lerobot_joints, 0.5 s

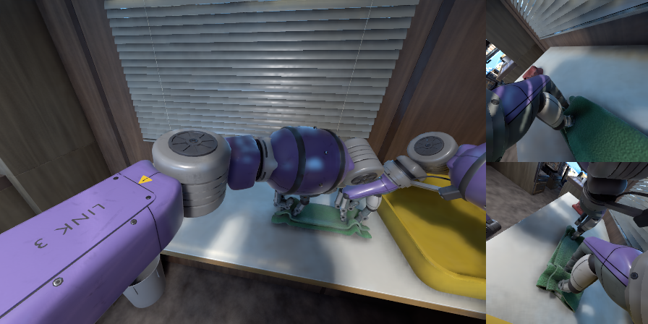R joints 122 46 -92 72 125 -70 -68, 582 -185 873, 0 1 -100, 4 100 1, 10, tips 14 26 125, 16 58 127, 6 44 74, -10 40 66. L joints 126 -7 -100 61 70 -109 132, 582 -32 872, 2 2 -100, -37 -93 -3, 6, tips 15 -31 125, 16 -60 126, 6 -44 74, -10 -41 66. Torso joints 324. Base. Head 12 30. Camera 202 19 1230, 85 17 -50, 20 -98 0
{"right_j1.pos": 122.0, "right_j2.pos": 45.7, "right_j3.pos": -92.1, "right_j4.pos": 72.4, "right_j5.pos": 124.7, "right_j6.pos": -69.9, "right_j7.pos": -68.1, "right_grip.pos": 11, "right_thumb_x.pos": 14.2, "right_thumb_y.pos": 25.7, "right_thumb_z.pos": 125.3, "right_index_x.pos": 15.6, "right_index_y.pos": 58.1, "right_index_z.pos": 126.8, "right_middle_x.pos": 6.4, "right_middle_y.pos": 43.6, "right_middle_z.pos": 74.2, "right_ring_x.pos": -9.9, "right_ring_y.pos": 40.2, "right_ring_z.pos": 65.8, "left_j1.pos": 126.1, "left_j2.pos": -7.3, "left_j3.pos": -100.0, "left_j4.pos": 60.6, "left_j5.pos": 69.6, "left_j6.pos": -109.4, "left_j7.pos": 132.5, "left_grip.pos": 6, "left_thumb_x.pos": 14.9, "left_thumb_y.pos": -31.0, "left_thumb_z.pos": 124.5, "left_index_x.pos": 15.6, "left_index_y.pos": -60.2, "left_index_z.pos": 126.5, "left_middle_x.pos": 6.1, "left_middle_y.pos": -43.8, "left_middle_z.pos": 74.1, "left_ring_x.pos": -10.1, "left_ring_y.pos": -40.7, "left_ring_z.pos": 66.5, "t1.pos": 323.8, "forward.pos": 0.0, "left.pos": 0.0, "turn_left.pos": 0.0, "pan.pos": 11.6, "tilt.pos": 29.9}

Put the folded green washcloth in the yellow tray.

{"right_j1.pos": 126.1, "right_j2.pos": 45.6, "right_j3.pos": -93.2, "right_j4.pos": 74.0, "right_j5.pos": 125.1, "right_j6.pos": -70.8, "right_j7.pos": -64.1, "right_grip.pos": 0, "right_thumb_x.pos": 20.1, "right_thumb_y.pos": 69.6, "right_thumb_z.pos": 104.8, "right_index_x.pos": 25.0, "right_index_y.pos": 14.1, "right_index_z.pos": 101.4, "right_middle_x.pos": 6.4, "right_middle_y.pos": 43.7, "right_middle_z.pos": 68.6, "right_ring_x.pos": -9.9, "right_ring_y.pos": 40.2, "right_ring_z.pos": 60.6, "left_j1.pos": 128.9, "left_j2.pos": -6.3, "left_j3.pos": -97.7, "left_j4.pos": 61.7, "left_j5.pos": 70.8, "left_j6.pos": -111.0, "left_j7.pos": 129.9, "left_grip.pos": 0, "left_thumb_x.pos": 18.8, "left_thumb_y.pos": -63.1, "left_thumb_z.pos": 111.2, "left_index_x.pos": 22.0, "left_index_y.pos": -27.6, "left_index_z.pos": 110.7, "left_middle_x.pos": 6.1, "left_middle_y.pos": -43.9, "left_middle_z.pos": 71.2, "left_ring_x.pos": -10.1, "left_ring_y.pos": -40.7, "left_ring_z.pos": 63.5, "t1.pos": 325.0, "forward.pos": 0.0, "left.pos": 0.0, "turn_left.pos": 0.0, "pan.pos": 11.6, "tilt.pos": 29.8}
